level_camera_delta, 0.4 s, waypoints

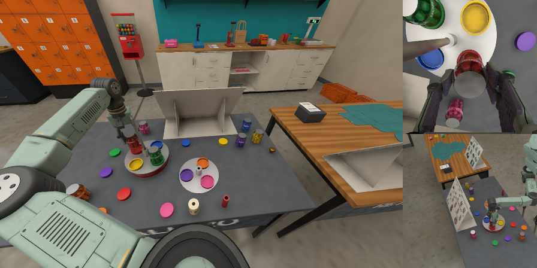R -337 447 464, 0 100 0, -92 0 -39, 54. Base. Camera 1354, 0 68 74, 100 0 0

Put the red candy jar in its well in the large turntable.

R500508501500500500491 B500500500
